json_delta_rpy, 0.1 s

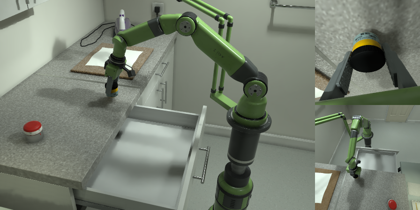R 395 -429 200, 18 -20 -96, 73 68 0, 53. Camera 784 638 844, -42 -73 -54, -87 50 0

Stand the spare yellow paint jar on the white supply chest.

{"arm": {"position": {"x": 1.1, "y": -0.8, "z": -5.6}, "grip": 0.42}}
